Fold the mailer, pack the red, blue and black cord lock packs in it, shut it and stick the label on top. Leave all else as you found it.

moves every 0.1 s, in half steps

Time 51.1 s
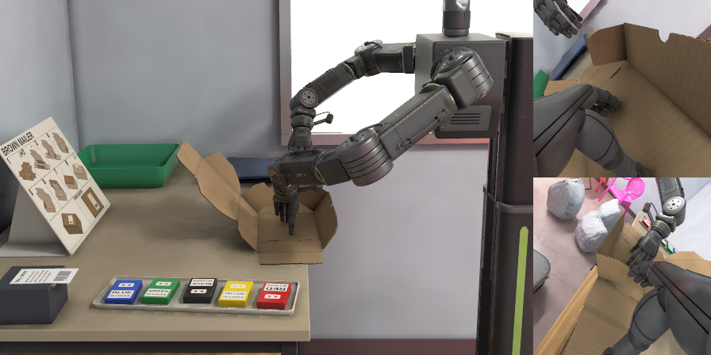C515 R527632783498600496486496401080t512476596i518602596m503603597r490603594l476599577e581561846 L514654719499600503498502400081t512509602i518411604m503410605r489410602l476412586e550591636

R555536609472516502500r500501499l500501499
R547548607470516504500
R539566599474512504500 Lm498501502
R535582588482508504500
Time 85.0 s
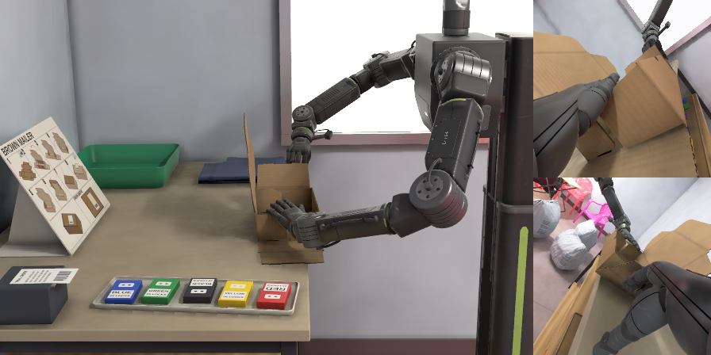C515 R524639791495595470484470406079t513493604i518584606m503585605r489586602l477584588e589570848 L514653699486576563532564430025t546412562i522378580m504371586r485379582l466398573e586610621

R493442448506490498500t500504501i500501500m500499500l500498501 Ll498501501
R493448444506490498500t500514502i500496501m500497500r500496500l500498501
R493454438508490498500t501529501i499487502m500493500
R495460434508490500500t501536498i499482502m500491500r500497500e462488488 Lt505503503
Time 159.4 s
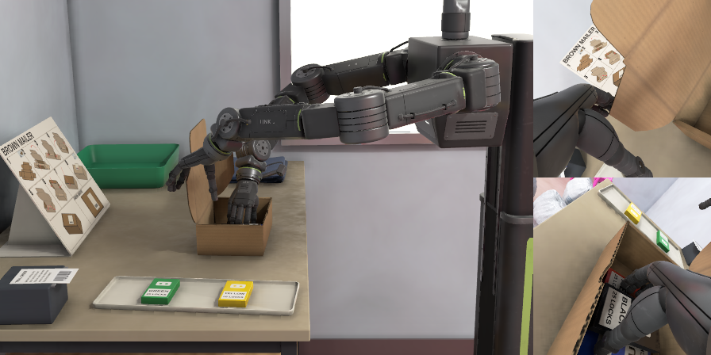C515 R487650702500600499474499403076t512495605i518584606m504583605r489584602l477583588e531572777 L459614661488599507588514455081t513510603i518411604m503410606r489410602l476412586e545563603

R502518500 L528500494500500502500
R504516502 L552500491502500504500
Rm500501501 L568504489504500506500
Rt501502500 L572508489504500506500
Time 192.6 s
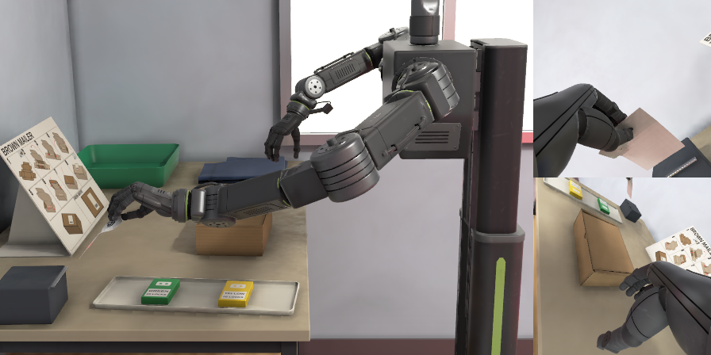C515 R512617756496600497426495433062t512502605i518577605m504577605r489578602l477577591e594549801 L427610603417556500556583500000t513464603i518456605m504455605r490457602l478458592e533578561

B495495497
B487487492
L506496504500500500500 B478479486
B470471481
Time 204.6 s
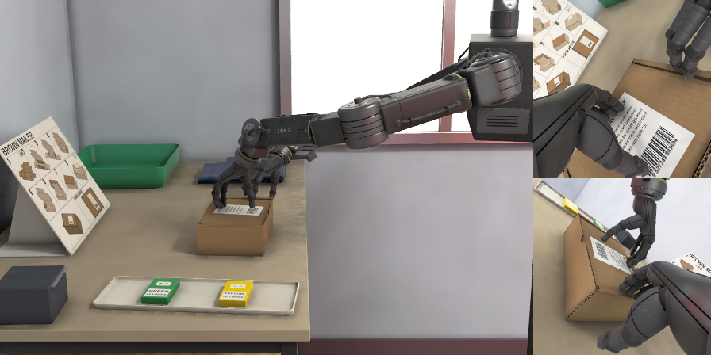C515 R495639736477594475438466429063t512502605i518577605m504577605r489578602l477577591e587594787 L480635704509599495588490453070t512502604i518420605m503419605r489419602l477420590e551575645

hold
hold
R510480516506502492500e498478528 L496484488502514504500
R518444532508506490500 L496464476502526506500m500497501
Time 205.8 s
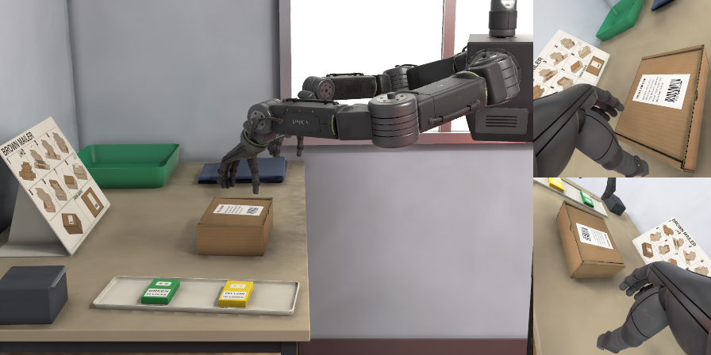C515 R514616763491599495418490444063t512502605i518577605m504577605r489577602l477577591e599577819 L486616675499600500570501429070t512502604i518420605m503419605r490419602l477420590e563568617

L533484386504512502500
L531488386502512500500
L531488386502512500500
L529488394502512500500
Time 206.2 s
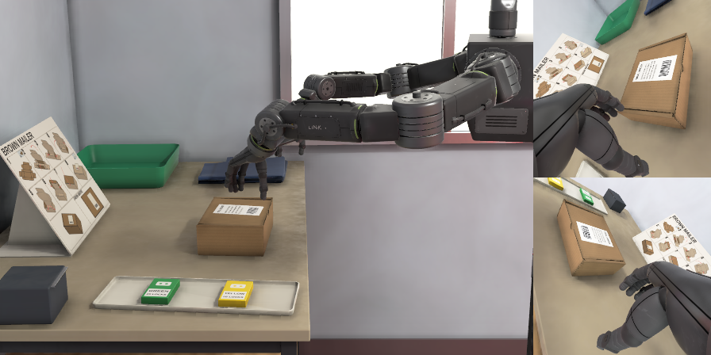C515 R515616764493600495417491444063t512502605i518577605m504577605r489577602l477577591e600577820 L491614655498600502565503424070t512502604i518420605m503419605r490419602l477420590e572566607

L523490424
hold
hold
L502500500
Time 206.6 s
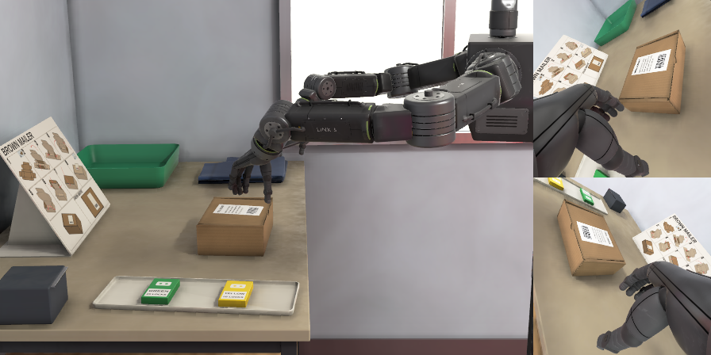C515 R515616764493600495417491444063t512502605i518577605m504577605r489577602l477577591e600577820 L493613648498600503563503422070t512502604i518420605m503419605r490419602l477420590e577565603

hold
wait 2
R504498502 L504498502
hold
R504498504 L504496504
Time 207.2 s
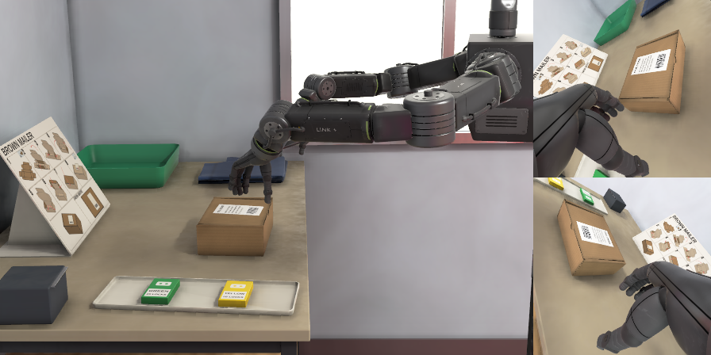C515 R515616764493600495417491444063t512502605i518577605m504577605r489577602l477577591e600577820 L493613648498600503563503422070t512502604i518420605m503419605r490419602l477420590e577565603

hold
hold
hold
hold
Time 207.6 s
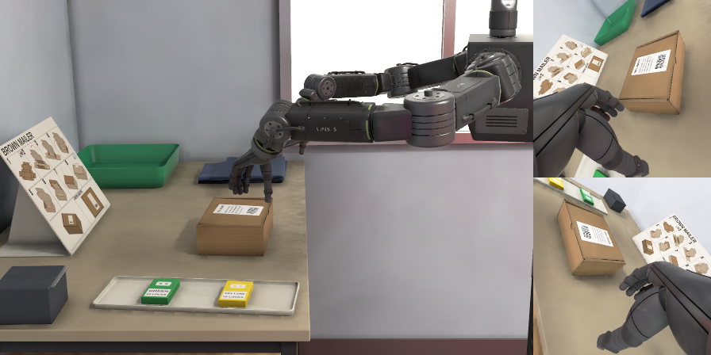C515 R515616764493600495417491444063t512502605i518577605m504577605r489577602l477577591e600577820 L493613648498600503563503422070t512502604i518420605m503419605r490419602l477420590e577565603

hold
hold
hold
hold
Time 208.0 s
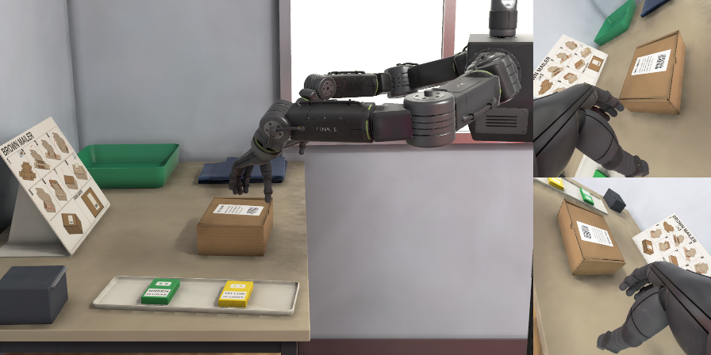C515 R515616764493600495417491444063t512502605i518577605m504577605r489577602l477577591e600577820 L493613648498600503563503422070t512502604i518420605m503419605r490419602l477420590e577565603

done
